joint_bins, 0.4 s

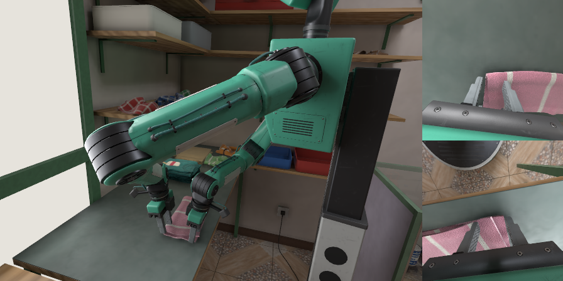R joints 29 -10 -86 78 18 -90 74, 334 207 818, 16 -1 -99, -19 98 -4, 51. L joints 58 50 -102 102 70 -59 -111, 434 245 839, -13 -11 -98, 20 -98 8, 39. Torso joints 823. Base. Camera -29 834 1387, 43 -86 -28, -88 -46 5

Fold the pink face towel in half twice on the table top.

132 126 124 124 133 130 131 101 128 128 128 129 128 128 128 90 127 128 128 128
